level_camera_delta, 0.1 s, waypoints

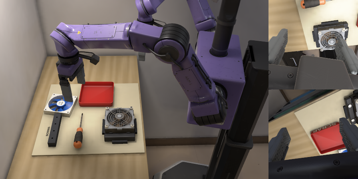R 56 681 1081, 0 100 0, -20 0 -98, 94. L -199 668 801, 4 100 -1, 29 0 96, 94. Camera 948, 1 64 77, 100 -2 0

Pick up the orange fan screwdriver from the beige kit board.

R499500499500500500500 L508580527499553485500
